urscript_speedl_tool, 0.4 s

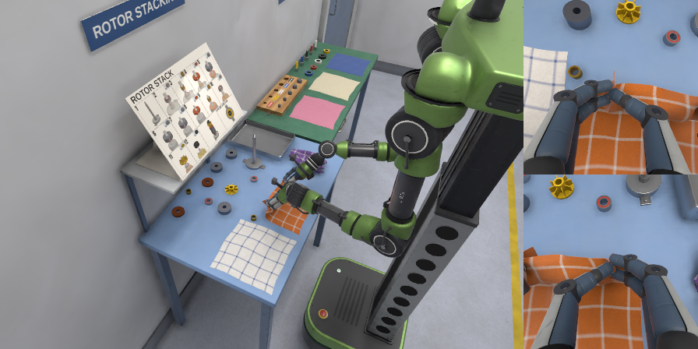R 136 1090 1079, -55 79 26, 43 0 90, 0, tips 0 -5 141, 12 7 144, -12 6 144. L 64 1092 954, -54 79 27, 44 0 90, 0, tips 0 5 141, 12 -6 143, -12 -6 143. Base. Camera 1153, 2 70 71, 100 -2 0

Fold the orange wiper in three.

speedl(in_tool([-0.055, -0.002, -0.009, -0.01, 0.37, 0.00]), a=5) # right
rq_move(255) # right
set_thumb([0.000, 0.000, 0.000]) # right
set_index([0.000, 0.000, 0.000]) # right
set_middle([0.000, -0.004, -0.001]) # right
speedl(in_tool([-0.056, 0.002, -0.009, -0.01, 0.39, 0.00]), a=5) # left
rq_move(255) # left
set_thumb([0.000, 0.000, 0.000]) # left
set_index([0.000, 0.000, 0.000]) # left
set_middle([0.000, 0.000, 0.000]) # left
set_base([0.000, 0.000, 0.000])
